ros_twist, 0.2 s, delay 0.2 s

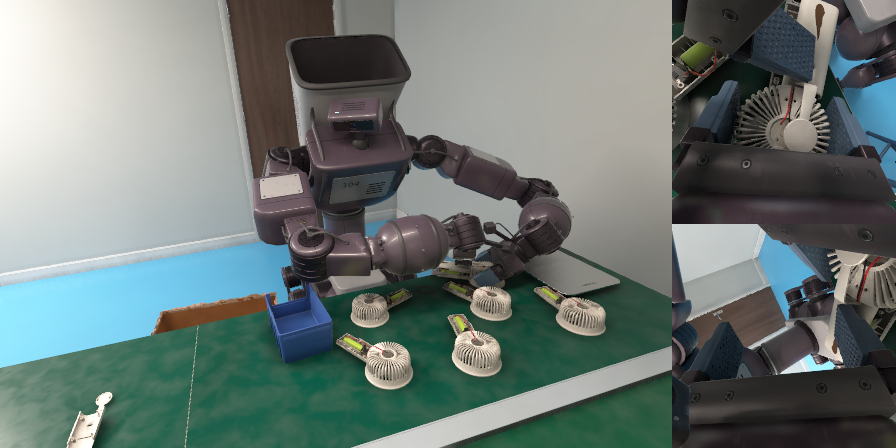R 528 185 92, -72 46 -52, 45 -27 -85, 94. L 579 207 25, -42 -66 -63, -84 54 0, 82. Camera 1324 -365 522, -91 23 -36, 27 96 -7

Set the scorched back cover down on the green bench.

right_twist: {linear: {x: -0.027, y: -0.042, z: 0.010}, angular: {x: -0.03, y: -0.04, z: 0.00}}
right_gripper: {position: 0.094}
left_twist: {linear: {x: 0.000, y: 0.000, z: 0.000}, angular: {x: 0.00, y: 0.00, z: 0.00}}
left_gripper: {position: 0.072}
